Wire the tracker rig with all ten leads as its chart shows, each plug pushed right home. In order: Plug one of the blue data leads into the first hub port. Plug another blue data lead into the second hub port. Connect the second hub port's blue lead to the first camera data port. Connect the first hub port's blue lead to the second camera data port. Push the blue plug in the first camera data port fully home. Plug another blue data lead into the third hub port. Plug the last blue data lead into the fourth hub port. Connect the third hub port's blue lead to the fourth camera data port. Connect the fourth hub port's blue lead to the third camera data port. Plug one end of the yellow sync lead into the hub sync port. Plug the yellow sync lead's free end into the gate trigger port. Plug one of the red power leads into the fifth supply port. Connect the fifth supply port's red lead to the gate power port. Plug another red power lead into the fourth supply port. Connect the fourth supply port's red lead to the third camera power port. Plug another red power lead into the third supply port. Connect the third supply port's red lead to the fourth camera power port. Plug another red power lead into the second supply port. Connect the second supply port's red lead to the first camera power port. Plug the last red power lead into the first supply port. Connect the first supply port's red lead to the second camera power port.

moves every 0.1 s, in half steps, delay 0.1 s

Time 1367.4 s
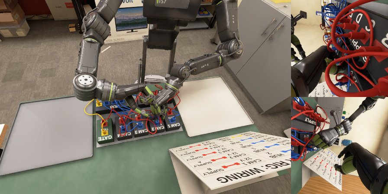C555 R510601309570549448565485574013t515527624i515567625m506543574r490541566l478539559e454574387 L522637319514574434597504524000t515464624i516441625m507456565r490459557l478460552e607596390

L504492500
L504486500
L504480500r500499499l500499499
L506476501
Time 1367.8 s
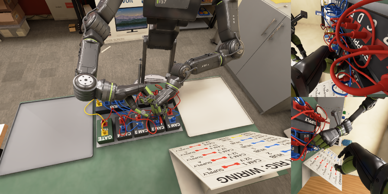C555 R510601309570549448565485574013t515527624i515567625m506543574r490541566l478539559e453574387 L523635319514574435597503524001t515464624i516441625m507455563r490458556l478459551e607596390

L504476502
L504478502
L501484502
L501488502
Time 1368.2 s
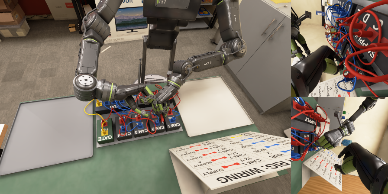C555 R510601309570549448565485574013t515527624i515567625m506543574r490541566l478539559e453574387 L524631319514574434597503525000t515464624i516441625m507455563r490457556l478458551e608594389

hold
hold
hold
L503492505
L504484507
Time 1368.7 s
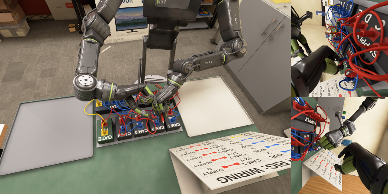C555 R510601309570549448565485574013t515527624i515567625m506543574r490541566l478539559e453574387 L524630319514574434597503525000t515464624i516441625m507455563r490457556l478458551e608594388

L506474510
L510468513
L514464515500498500500
L516462518500496500500
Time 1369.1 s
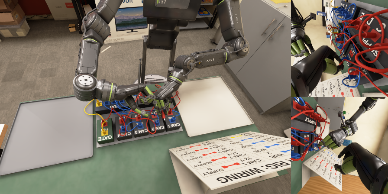C555 R510601309570549448565485574013t515527624i515567625m506543574r490541566l478539559e453574387 L525626320514574434597503524000t515464624i516441625m507455563r490457556l478458551e611592388

L521464522500494500500
L529466527500492500500
L535470530500488500500
L540472530499486498500
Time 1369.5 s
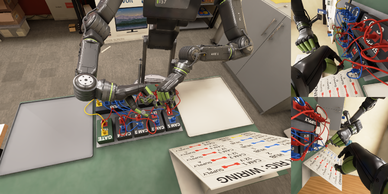C555 R510601309570549448565485574013t515527624i515567625m506543574r490541566l478539559e453574387 L530618326517574435595503530000t515464624i516441625m507455563r490457556l478458551e617591389

R511500503 L548482529499482498500
R524502501 L558492530500478500500e535502518
R544508499 L567500529500476500500
R557510497 L568504526499476498500
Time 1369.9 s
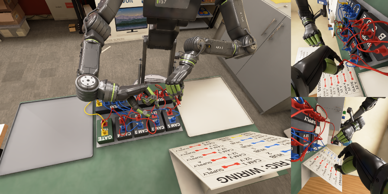C555 R513602309570549448565485574013t515527624i515567625m506543574r490541566l478539559e455575387 L540615331525574438591503541000t515464624i516441625m507455563r490457556l478458551e622592392

R563512496 L567510524499476498500
R562514494 L564516519500476500500
R563514496 L561528512500476500500
R562514497 L559540504499476498500
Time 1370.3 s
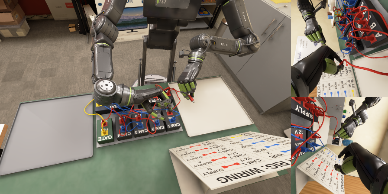C555 R526605307570549448565485574013t515527624i515567625m506543574r490541566l478539559e463576385 L555617337536574443582504557000t515464624i516441625m507455563r490457556l478458551e630594399

R550516497 L558546502499476498500
R535516500 L555546501499478498500
R517514501 L549546500499480498500
R505512504 L539544499499484498500
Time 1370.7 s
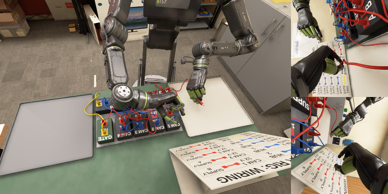C555 R537609306570549448565485574013t515527624i515567625m506543574r490541566l478539559e472576383 L569627337546573450571503570000t515464624i516441625m507455563r490457556l478458551e634597406

R499504503 L527542498499490498500e507504512
L520540497500494500500
L514538496500496500500
L512536497500496500500
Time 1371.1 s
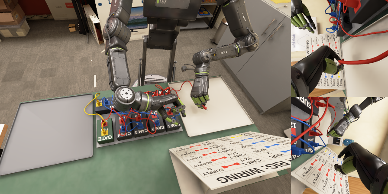C555 R538611306570549448565485574013t515527624i515567625m506543574r490541566l478539559e474576383 L576638336551573455564503577000t515464624i516441625m507455563r490457556l478458551e636599411

L508532497
L504526500
L501520502
L501516502
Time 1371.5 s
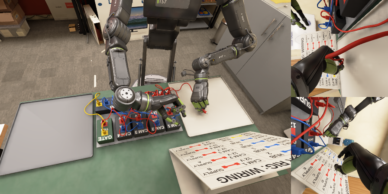C555 R538611306570549448565485574013t515527624i515567625m506543574r490541566l478539559e474576383 L578645335551573456563503578000t515464624i516441625m507455563r490457556l478458551e636600412

L499510503
L499506503
hold
L498498501
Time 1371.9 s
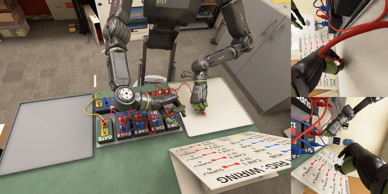C555 R538611306570549448565485574013t515527624i515567625m506543574r490541566l478539559e474576383 L578648336551573455563503578000t515464624i516441625m507455563r490457556l478458551e635601413

hold
hold
hold
hold
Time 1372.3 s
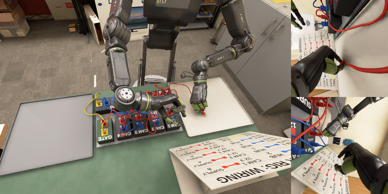C555 R538611306570549448565485574013t515527624i515567625m506543574r490541566l478539559e474576383 L578648335551573455563503578000t515464624i516441625m507455563r490457556l478458551e635601413

R496496505
L498496501
hold
hold
hold
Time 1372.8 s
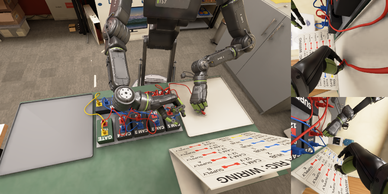C555 R538611306570549448565485574013t515527624i515567625m506543574r490541566l478539559e474576383 L578647335551573455563503578000t515464624i516441625m507455563r490457556l478458551e635601413

L499500503
L499502503
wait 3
Lt500493498i501507498
L498498501t500501500i500501500
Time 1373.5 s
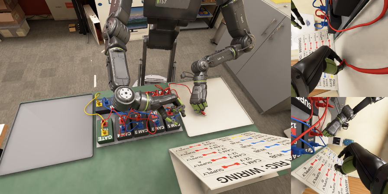C555 R538611306570549448565485574013t515527624i515567625m506543574r490541566l478539559e474576383 L578648335551573455563503578000t515464624i516441625m507455563r490457556l478458551e635601413

Lt500502500i500498500
Lt500504500i499496500
Lt500511499i499490499m500500502r500501502l500501501
L499498503i499490500m500499504r500503503l501503503
